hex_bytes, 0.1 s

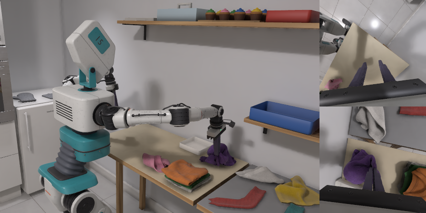R 345 645 1348, 15 98 15, -61 21 -76, 4. L -279 525 1744, 20 98 0, 0 0 100, 45. Base. Camera 1514, 1 28 96, 100 -4 0

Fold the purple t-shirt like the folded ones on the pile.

7F57D776181C7FD7DEF87800800800800800800A51800800800
